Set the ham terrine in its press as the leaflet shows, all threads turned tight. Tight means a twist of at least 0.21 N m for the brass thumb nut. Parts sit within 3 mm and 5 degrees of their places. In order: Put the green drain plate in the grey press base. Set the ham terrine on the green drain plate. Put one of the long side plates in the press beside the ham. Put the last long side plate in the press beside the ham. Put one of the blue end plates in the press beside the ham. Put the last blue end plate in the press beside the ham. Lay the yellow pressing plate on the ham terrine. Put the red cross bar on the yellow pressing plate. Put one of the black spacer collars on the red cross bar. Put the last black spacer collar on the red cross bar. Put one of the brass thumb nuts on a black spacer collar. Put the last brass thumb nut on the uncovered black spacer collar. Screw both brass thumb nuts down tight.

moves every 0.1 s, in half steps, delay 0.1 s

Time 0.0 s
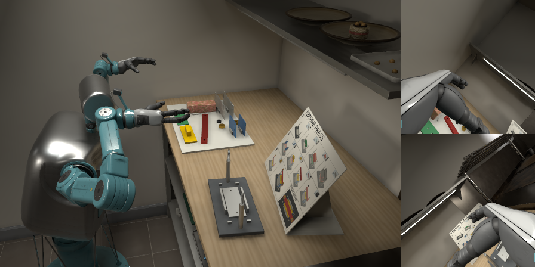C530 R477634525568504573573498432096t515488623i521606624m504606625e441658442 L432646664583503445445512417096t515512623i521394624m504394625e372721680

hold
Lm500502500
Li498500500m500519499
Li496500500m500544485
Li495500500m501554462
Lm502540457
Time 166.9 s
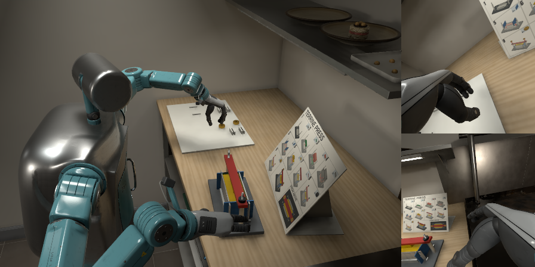C530 R512655415515564575598500480096t515488623i524605624m506606625e429667353 L514688606500600500413500451034t515478624i524429626m506429625e424646621

L497506520
hold
hold
hold
B499504497
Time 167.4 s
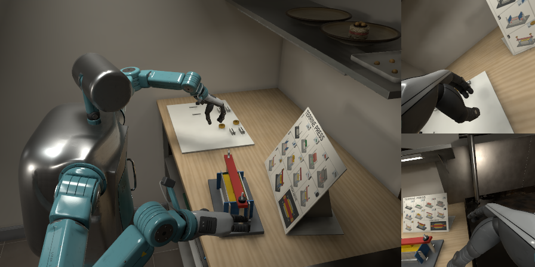C530 R512655415515565575598500480096t515488623i524605624m506606625e429667353 L513689609500600500413500451034t515478624i524429626m506429625e422646621

B496515489
B492530478
B489544468
B488551463
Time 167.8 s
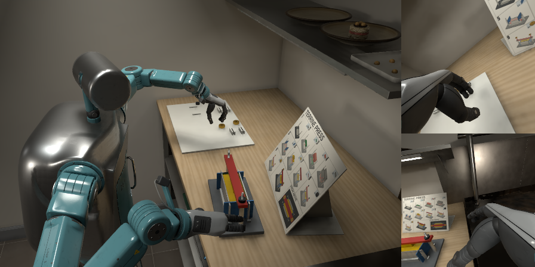C530 R506655418519564574597500476096t515488623i524605624m506606625e418667363 L516689612500600501411501455034t515478624i524429626m506429625e427646631

B488551463
B489545467
B492533475
B496518486
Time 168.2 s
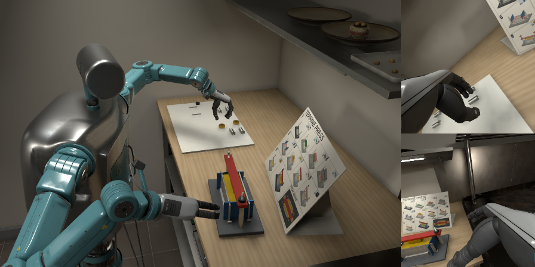C530 R493655429527565572594500465096t515488623i524605624m506606625e400667381 L523689620500600500406500465034t515478624i524429626m506429625e436646647

hold
hold
hold
hold
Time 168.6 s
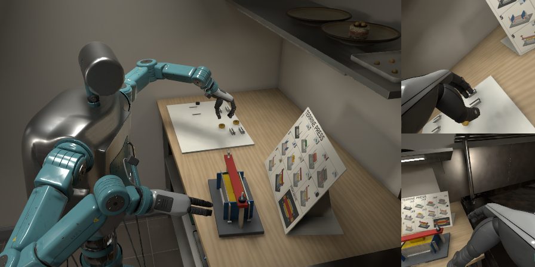C530 R491655430528564571593500464096t515488623i524605624m506606625e399667382 L525689621500600501406500466034t515478624i524429626m506429625e437646648

hold
hold
hold
hold
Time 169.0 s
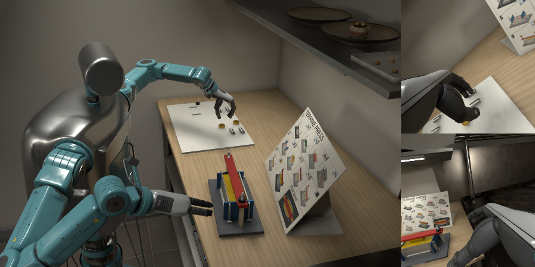C530 R491655430528565571593500464096t515488623i524605624m506606625e399667382 L525689621500600500406500466034t515478624i524429626m506429625e437646648

hold
hold
hold
Le501504498
hold
